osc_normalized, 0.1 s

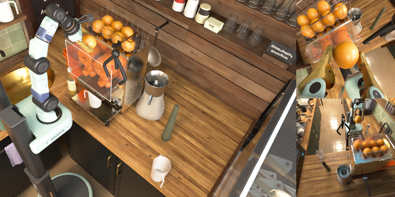R 314 -15 1545, 57 -9 -82, -59 -74 -33, 65. Camera -301 -710 2264, 57 32 -76, 61 -78 13

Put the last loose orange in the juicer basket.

[0.148, 0.005, 0.026, -0.048, -0.078, 0.030, -0.19]
